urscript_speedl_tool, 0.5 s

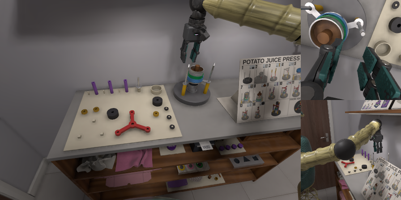R 187 288 652, -1 100 8, -99 0 -12, 38. Base. Head -3 41. Camera 526, 0 66 75, 100 0 0

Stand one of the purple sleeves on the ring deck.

speedl(in_tool([-0.009, 0.219, 0.073, 0.00, -0.34, -0.01]), a=5)
rq_move(169)
set_base([0.000, 0.000, 0.000])
set_head([0.00, 0.00])
